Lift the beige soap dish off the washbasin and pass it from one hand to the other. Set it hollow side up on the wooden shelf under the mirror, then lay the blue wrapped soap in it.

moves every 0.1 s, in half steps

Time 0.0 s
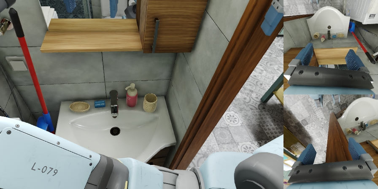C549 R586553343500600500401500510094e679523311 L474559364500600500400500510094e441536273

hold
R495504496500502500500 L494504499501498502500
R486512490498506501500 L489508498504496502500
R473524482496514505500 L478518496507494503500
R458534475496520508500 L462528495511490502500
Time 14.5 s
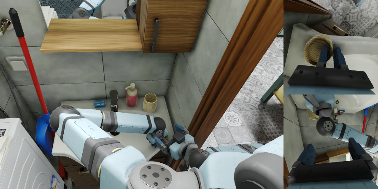C549 R538673347452541577418510444094e653685334 L537734367511599503416511446021e443648342

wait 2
L500498500
R502504499497502499500 L500488500
R504510499 L498476501
R507518500497504499500 L492462503500504500500
R512524499496508501500 L486452507500508500500
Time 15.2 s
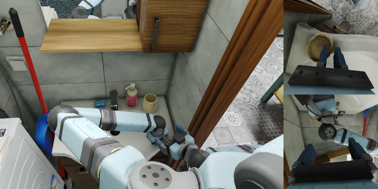C549 R539675347454543578417509445094e653686333 L537729367512599503416512448021e441646342

R515534497493510500500 L468456513500518500500
R517542496492510498500 L450466520502526499500e467456481
R519550499490512500500 L439470525502532499500
R520556501490514500500e515520475 L435468526502536499500
R519560504490514500500e514518478 L442464521500536500500
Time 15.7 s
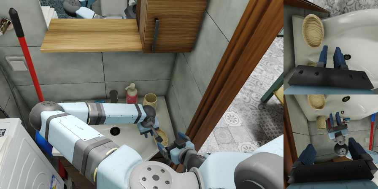C549 R544688347463550578411505454094e656692326 L523718373513599501405513471021e432634335

R518562509490514500500e513520476 L453458516501536502503
R515562514490512500500e510520476 L469454507503536501500
R510562518490512500500e508516480 L484448499502536499505
R508560521493510500500e505512482 L498444490500536500500
R505558525493508500500e503510486 L506440484500536500500
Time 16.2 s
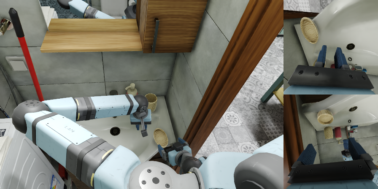C549 R547705351472556578406502465094e659697321 L516704373513599498401513505026e426626330

R502556528493508500500e498508490 L514438481502536499500
R499552530494508499500e494504492 L516438481502534499505
R497546527496506501500e494502495 L515440483500534500500
R497540524496504501500 L512440482500536500503
R498532521497502499500 L514438481502536499500
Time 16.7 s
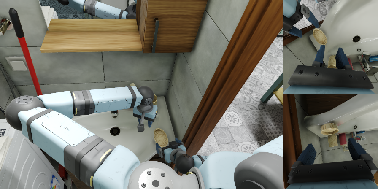C549 R547719359477560576404500471094e658698318 L519687368512599495409513539034e425620329

R499524516497502499500 L514440481502534499500
R497516509 L513448484500530500500
R497510507500502500500 L511456488500526500500
L507468493500518500500
L505480494500512500503
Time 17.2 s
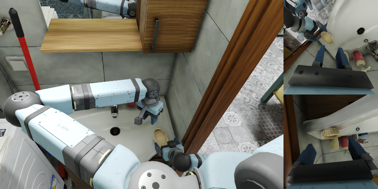C549 R547723361478561576404500473094e656699318 L522674364511599493422513561034e425616330

hold
hold
hold
hold
hold
R498510508
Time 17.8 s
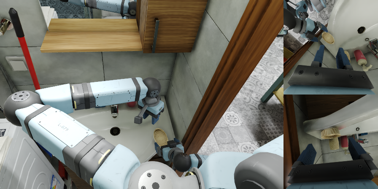C549 R547723361478561576404500472094e656699318 L523673364511599493424513563037e425616330

R495522518500502500500
R491530528500506500500
R488534535500506500500e477496506
R489526540500504500500e479492512
R491516540e482492513
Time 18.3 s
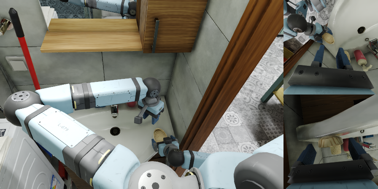C549 R544731371481561577403500476094e652698319 L523673364511599493424513563037e425616330

R492510535e486492512 L500498500
R494504526
R496500515
hold
R500500500
R500500500500500500460
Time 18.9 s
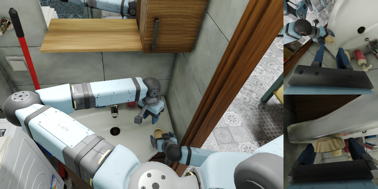C549 R543732376481561577403500476094e649697321 L523672364511599493424513563037e425616330

R500500500500500500460
R500500500500500500460
R500500500500500500460
R500500500500500500460
R500500500500500500490
R500500500500500500490
R500500500500500500490
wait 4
R499490498
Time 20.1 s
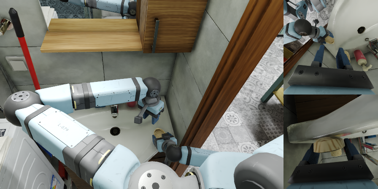C549 R543732376481561577403500476073e649697321 L523672364511599493424513563037e425616330

R498478494
R495458489500498500500
R493444486500494500500
R489438481500488500500e509484520
R484436477500480500500e514480527
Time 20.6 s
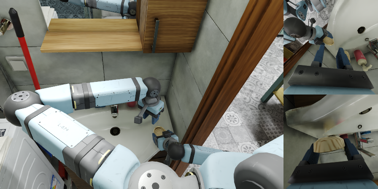C549 R541720372477561576404500471073e651695323 L523672364511599493424513563037e425616330

R482432474498472501500e517478527
R479428470498468501500e518476529
R478426469499466503500e517472532
R478428469499466503500e516470533
R481428469498466501500e512466535
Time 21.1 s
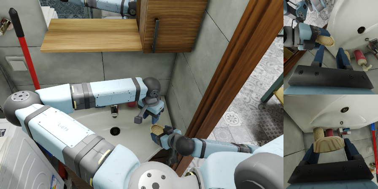C549 R536700364455562565417498444073e655688332 L523672364511599493424513563037e425616330

R481428469498466501500e508464536
R483438473500470500500e504468531
R484450477501476502500e503472525
R489464484499482503500
R493476490498490501500
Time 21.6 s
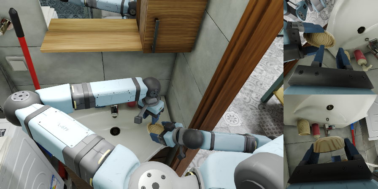C549 R531685357440561551434497425073e656680339 L523672364511599493424513563037e425616330

R498488497500496500500
hold
hold
L499510498
L501520497501500497500
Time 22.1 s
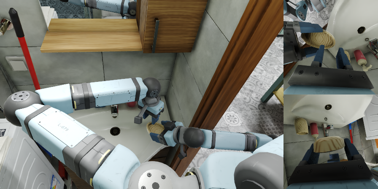C549 R531683356439561549436497424073e656679340 L523673364511599493424513563037e425617330

L501530497501498497500
L499536498
L501536497499498498500e501506502
L501532497
L500526500
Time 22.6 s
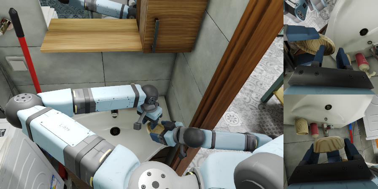C549 R531683356439562550435497424073e656679340 L523682363513599493423515562037e425619330

L500520500
L500512500
hold
hold
L500498500500500500463
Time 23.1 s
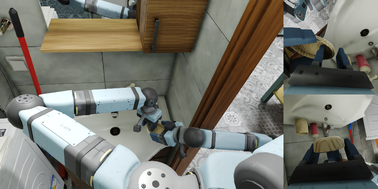C549 R531683356439562550435497424073e656679340 L523685363513599493423515562037e426620330

hold
hold
hold
hold
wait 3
R500500500500500500522
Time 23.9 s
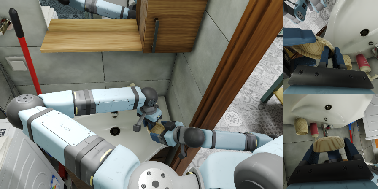C549 R531683356438562549436497423073e656679340 L523685363513599492424515563015e426620330

hold
hold
hold
hold
hold
R503500498
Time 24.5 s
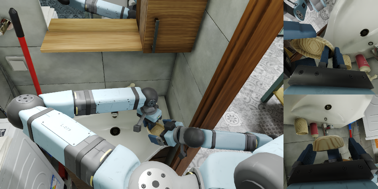C549 R531683356438562549436497423094e656679340 L523685363513599493423514562015e426620330

R509500492
R520500484
R532500473
R545500464 L495496503
R555500457e547510487 L487490509
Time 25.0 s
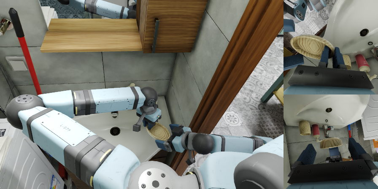C549 R540683349438562549436497423094e663681338 L522685364513599493423515562015e425620330

R554500455e547508487 L476474514500498500500
R546500461e540508484 L465454520500492500500
R536500470e530506487 L457432518500484500500
R524500481e520504491 L454416510500476500500
R512500489e509502496 L452406504500470500500
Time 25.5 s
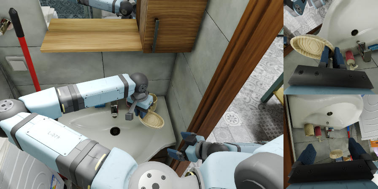C549 R550683341438561549436497423094e673683334 L511668368514599495415514550015e420614320

R505500494 L452402504500468500500
L450402505500468500500
L451402507500468500500
L453402506500466500500
L452402504500466500500
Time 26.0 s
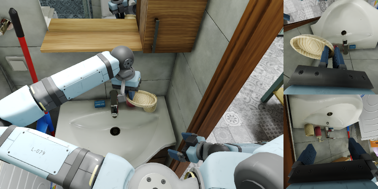C549 R550683340438562549436497423094e673683334 L497640369515599500403514521015e414609307

L452402504500468500500
L451404507500468500500
L450406513501468502500
L450408523501468502500
L448418541500468500500e505478511
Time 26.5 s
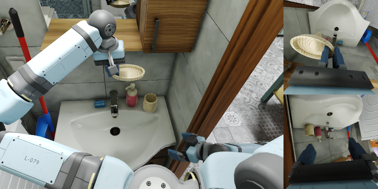C549 R550683340438561549436497423094e673683334 L483614373513599505401514490015e413606303

L447436564502468499500e510476525
L453458584503470501500
L460484596500476500500
L465500604500480500500
L469508609501484502500
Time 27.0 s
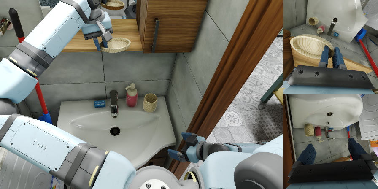C549 R550683340438562549436497423094e673683334 L471606398512599508407514466015e418602314

L473510601503486501500
L476510588503486501500
R500500500 L482510569501490502500
L489508547501494502500e517490527
L495506525
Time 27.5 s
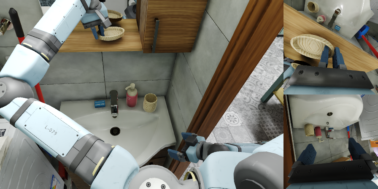C549 R550683341438562549436497423094e673683334 L465608417511599510411514457015e424600326

L500502510
hold
hold
hold
hold
L500506500
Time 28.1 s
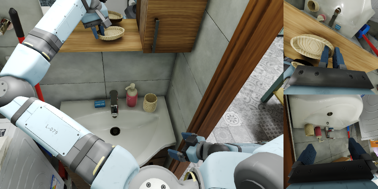C549 R550683341438562549436497423094e673683334 L466608417510599510411514457015e424599327

L500512500
L500516500499500498500
L500518500
L500516500
L500514500498500501512
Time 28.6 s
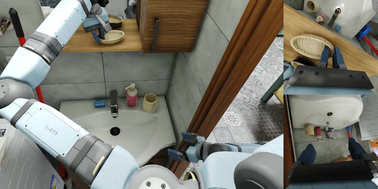C549 R550683341438562549436497423094e673683334 L466613418511599509411514457015e424601326

hold
hold
L500502500
L500500500
L500488500
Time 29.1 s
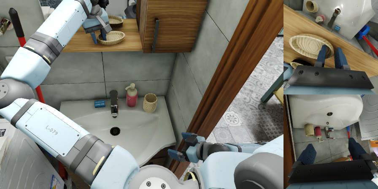C549 R550683341438562549436497423094e673683334 L466613418510599509411513457027e424601327

L501474497
L503464486
L505460472
L507476444503502501500
L508496417504504502500
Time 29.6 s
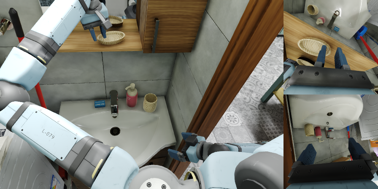C549 R550683341438562549436497423094e673683334 L467606408510599510410513458027e422600323

L508506399503504505500
L509514394503504505505
L503538406505504504500
L492562422505506504513
L478584454505506504500
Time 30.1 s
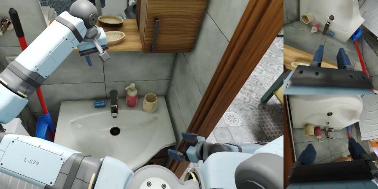C549 R550683340438562549436497423094e673683334 L467616384506599515408511463040e413607302

L467598484505506504508
L464604501505506507500
L465606505505506507509
L466604507506506505500
L465602505508506504508
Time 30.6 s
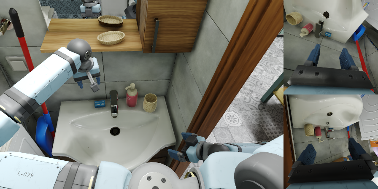C549 R550683340438562549436497423094e673683334 L457645384502598520405508469065e410611288

L465602505506506505500
L464602508506506505507
L469602514506506505500
L472602519506506505505
L477602526506504505500
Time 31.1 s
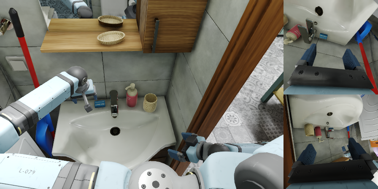C549 R550683340438562549436497423094e673683334 L448674388498597526403505475077e410612285

L481602535506504505504
L488598545505504504500
Re500500500 L495594552505504504500e512512567
L502590559505504504500
L506582569505504504500
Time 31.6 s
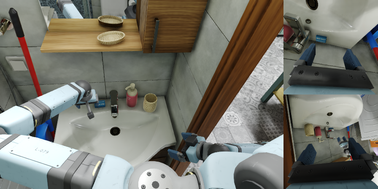C549 R550683340438562549436497423094e673683334 L446701402496595530402502479081e413615301

L510584571505504504500
L514578573
L515568567502502503500
L513556557502502503500
L510538539
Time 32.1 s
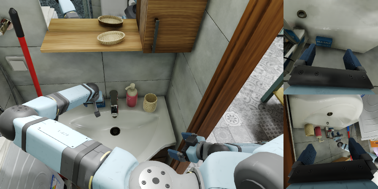C549 R550683341438562549436497423094e673683334 L449720419494594533402500482081e422624322

L507522524503500501500e517508527
L504510512
hold
hold
hold
L503504508
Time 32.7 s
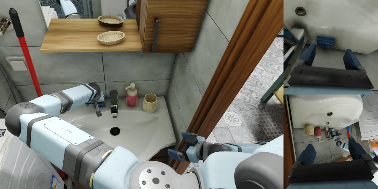C549 R550683341438562549436497423094e673683334 L450722422494594534402500482081e424625326

L506510515500500500496
L509518528
L512522535500498500494
L513522532
L509520523
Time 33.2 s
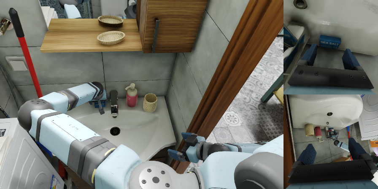C549 R550683341438562549436497423094e673683334 L453727429494594533402500481075e429629333

L504520512
L503522505
L501520502
L498516501
L500510500
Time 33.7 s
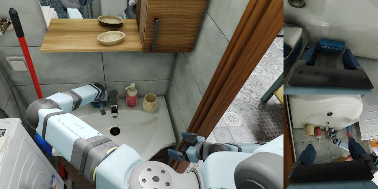C549 R550683341438562549436497423094e673683334 L453732431494594534402500481075e432632336

hold
hold
L500498500500500500460
L500500500500500500460
L500500500500500500460
L500500500500500500460
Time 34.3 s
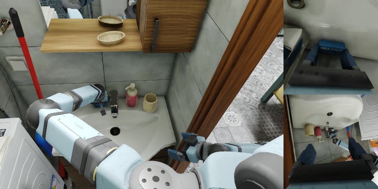C549 R550683341438562549436497423094e673683334 L453733431494594534402500481062e432632336

L500500500500500500490
L500500500500500500490
L500500500500500500490
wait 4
L497488495e494488495
L492476488e485480486
L486460480e477474477
